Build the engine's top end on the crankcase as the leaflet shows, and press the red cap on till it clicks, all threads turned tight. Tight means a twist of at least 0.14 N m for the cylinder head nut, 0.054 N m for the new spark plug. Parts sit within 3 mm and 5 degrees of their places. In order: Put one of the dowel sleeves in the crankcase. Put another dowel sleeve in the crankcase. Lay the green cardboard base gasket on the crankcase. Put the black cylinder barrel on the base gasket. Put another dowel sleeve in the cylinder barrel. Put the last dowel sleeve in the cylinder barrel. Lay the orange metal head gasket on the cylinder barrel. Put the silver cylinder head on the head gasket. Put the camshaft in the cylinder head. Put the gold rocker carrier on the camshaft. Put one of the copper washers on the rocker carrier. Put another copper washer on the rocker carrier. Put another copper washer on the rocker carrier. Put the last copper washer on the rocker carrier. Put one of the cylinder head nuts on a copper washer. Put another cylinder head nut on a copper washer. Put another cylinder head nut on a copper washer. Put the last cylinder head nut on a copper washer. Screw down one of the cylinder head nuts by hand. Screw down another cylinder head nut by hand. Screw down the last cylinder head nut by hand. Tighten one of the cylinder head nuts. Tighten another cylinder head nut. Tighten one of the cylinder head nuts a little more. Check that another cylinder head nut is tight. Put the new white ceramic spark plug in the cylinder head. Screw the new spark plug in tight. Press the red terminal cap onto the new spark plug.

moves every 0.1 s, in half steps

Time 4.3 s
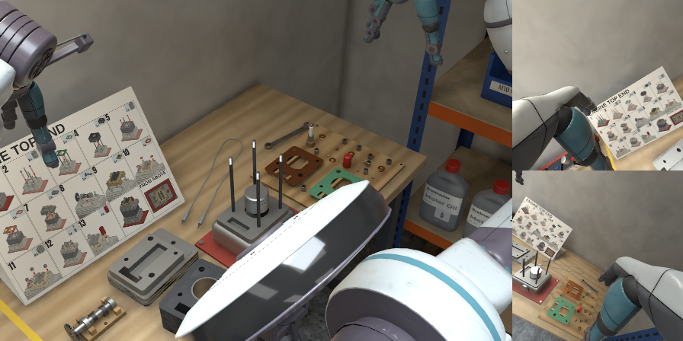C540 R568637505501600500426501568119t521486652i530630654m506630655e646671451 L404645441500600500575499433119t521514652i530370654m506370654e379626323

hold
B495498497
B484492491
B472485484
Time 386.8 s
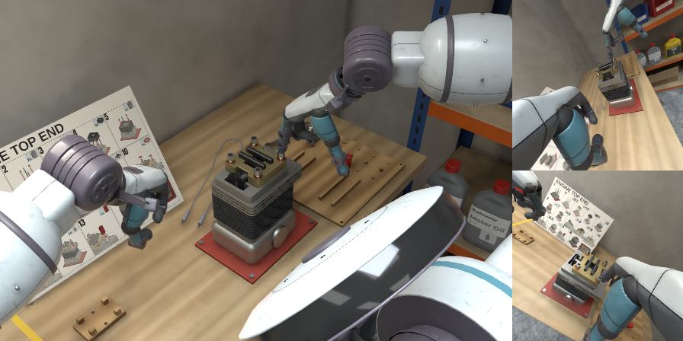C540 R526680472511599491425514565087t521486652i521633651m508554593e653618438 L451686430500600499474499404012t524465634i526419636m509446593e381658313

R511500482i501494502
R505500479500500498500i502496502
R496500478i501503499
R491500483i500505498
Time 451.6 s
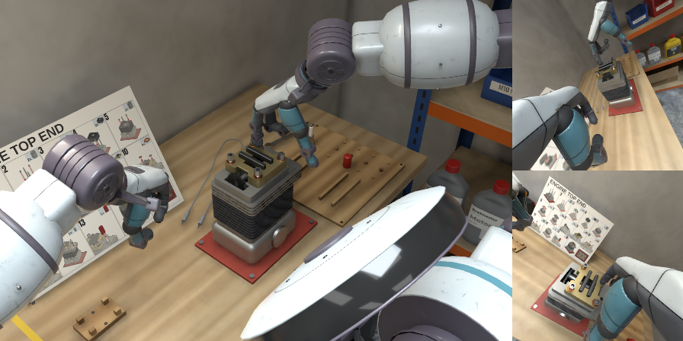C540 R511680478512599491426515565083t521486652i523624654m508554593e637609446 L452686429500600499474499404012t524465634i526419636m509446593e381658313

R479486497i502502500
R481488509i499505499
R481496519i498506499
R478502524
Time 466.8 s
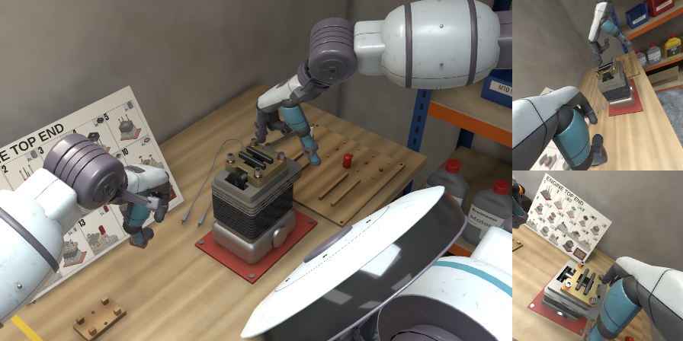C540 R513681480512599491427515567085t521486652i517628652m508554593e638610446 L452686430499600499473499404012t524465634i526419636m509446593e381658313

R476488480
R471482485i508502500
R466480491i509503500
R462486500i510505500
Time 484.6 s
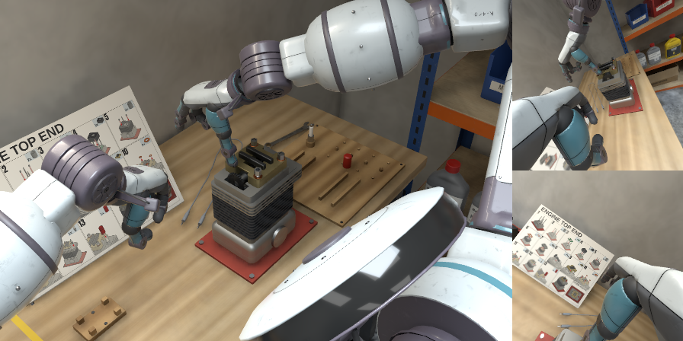C540 R472681487490599508425487565090t522482650i522629653m508554593e607599455 L452686429500600499474499404012t524465634i526419636m509446593e381658313

R482500515t499507502
R487500518
R496500523t496507502
R504500524t495504501
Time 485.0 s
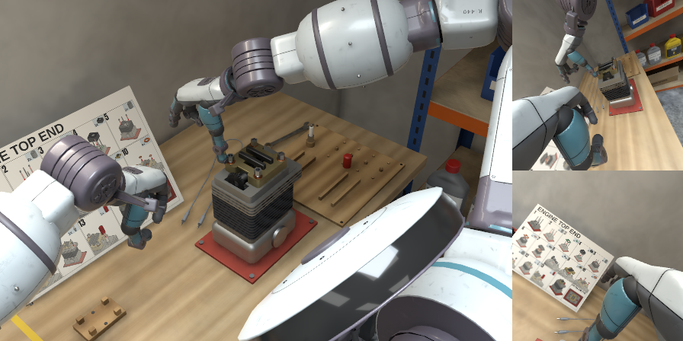C540 R469681490490599508425487565083t525488653i522629653m508554593e604598456 L451686429500600499474499404012t524465634i526419636m509446593e381658313

R511500520t494502500
R515498518t493500499
R516492513t497497499
R518486509t500495499
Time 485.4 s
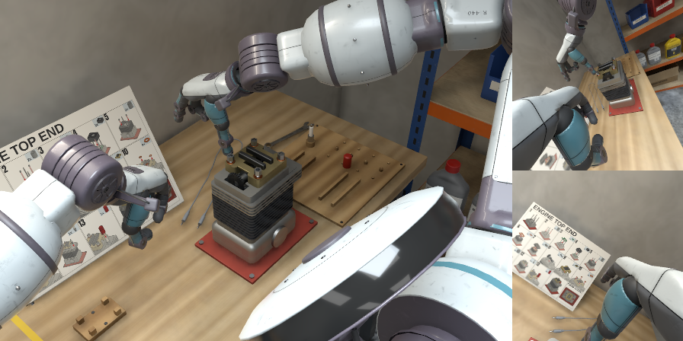C540 R472680494490599508425487565082t519490652i522629653m508554593e607600456 L452686430500600499474499404012t524465634i526419636m509446593e381658313

R518484499
R519486491t502498500
R521494480
R524504476
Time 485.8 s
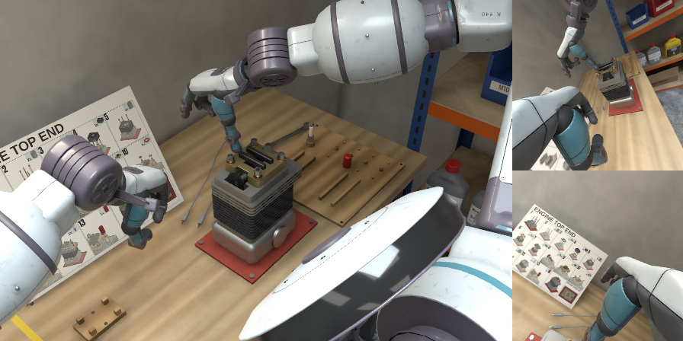C540 R475678493490599508425487565086t521486652i522629653m508554593e612601455 L451686430500600499474499404012t524465634i526419636m509446593e381658313

R517504481
hold
hold
hold
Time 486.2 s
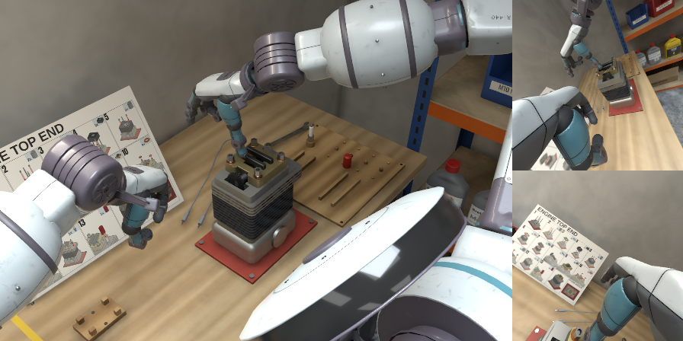C540 R478678490490599508425487565086t522486652i522629653m508554593e615602454 L452686430500600499474499404012t524465634i526419636m509446593e381658313

hold
hold
hold
hold
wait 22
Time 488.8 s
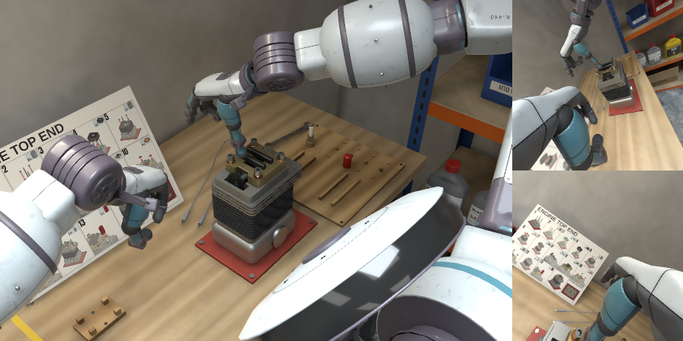C540 R477678490490599508425487565086t522486652i522629653m508554593e614602454 L451686430500600499474499404012t524465634i526419636m509446593e381658313

R497508492
R492516487
R484514487
R478512489
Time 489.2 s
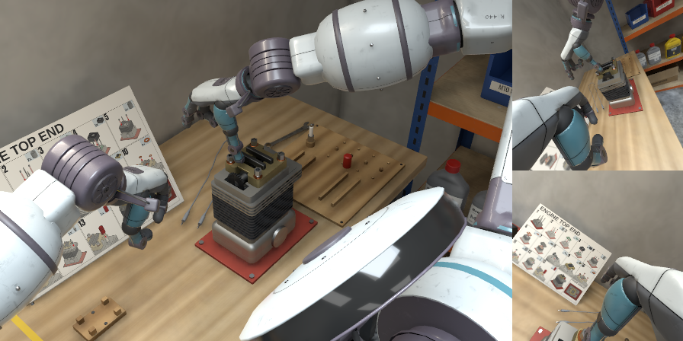C540 R475680488490599508425487565086t521485652i522629653m508554593e612601454 L452686429500600499474499404012t524465634i526419636m509446593e381658313

R477504494
R477500496t501502501
R478500502t502504502
R479502510t502506502
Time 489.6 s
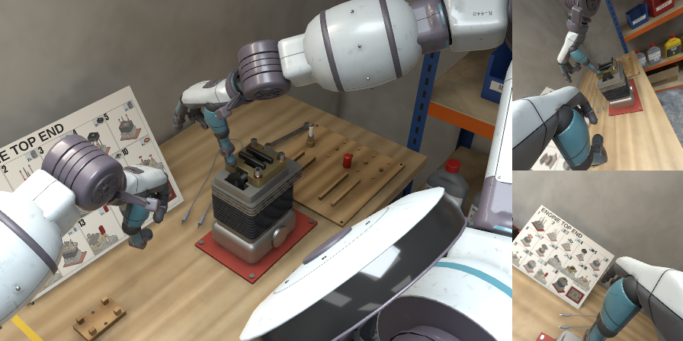C540 R471681487490599508425487565090t522482650i522629653m508554593e607599455 L452686429500600499474499404012t524465634i526419636m509446593e381658313

R485502517
R489500520t499507502
R496500523t498506502
R504500522t496504501
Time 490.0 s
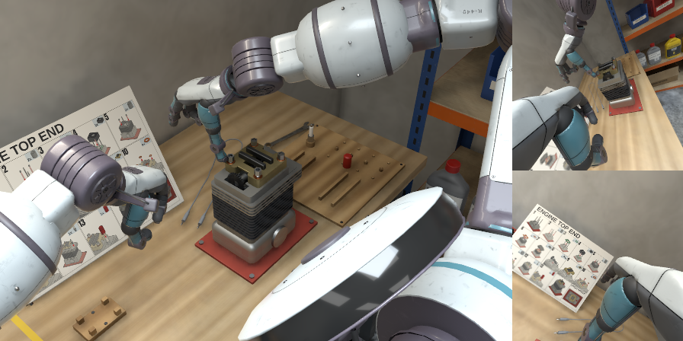C540 R469681491490599508425487565082t525489653i522629653m508554593e604598456 L451686429500600499474499404012t524465634i526419636m509446593e381658313

R511500520
R515498516t498498499
R516492512t499496499e515502495
R517486507t500494498
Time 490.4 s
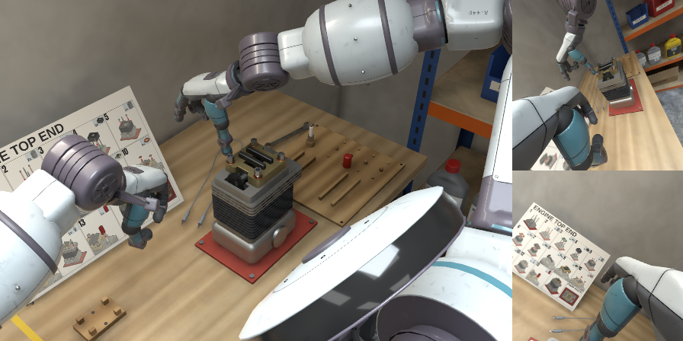C540 R472680494490599508425487565082t522490653i522629653m508554593e607600456 L451686430500600499474499404012t524465634i526419636m509446593e381658313

R518484501t499493498
R521486490t500497499
R523494480
R522504474t500501500
